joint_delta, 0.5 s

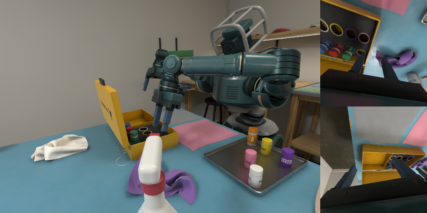R joints 125 56 -98 114 -81 76 -145, 466 -185 167, 45 21 -86, -43 90 0, 100. L joints 116 32 -107 82 -83 80 -124, 583 176 110, 32 4 -95, -13 99 -1, 46. Torso joints 260. Base. Camera 792 668 338, -38 -88 -29, -91 41 -6

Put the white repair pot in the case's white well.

R500500500500500501500500 L555676468638497525485500
